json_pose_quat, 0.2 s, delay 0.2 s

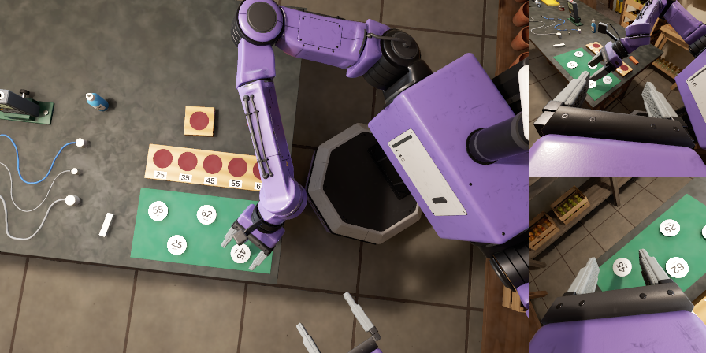R 554 -58 93, 67 27 -69, 35 -94 -2, 72. L 463 118 249, 2 -93 -37, -100 -3 1, 94. Camera 470 -93 991, -6 -10 -99, -86 52 0
{"right": {"position": [0.554, -0.058, 0.093], "rotation": [0.080, -0.906, -0.159, -0.384], "gripper": 0.072}, "left": {"position": [0.463, 0.118, 0.249], "rotation": [0.394, 0.597, -0.575, 0.397], "gripper": 0.094}}

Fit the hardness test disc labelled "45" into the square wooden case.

{"right": {"position": [0.562, -0.047, 0.058], "rotation": [0.073, -0.909, -0.172, -0.372]}, "left": {"position": [0.462, 0.117, 0.250]}}
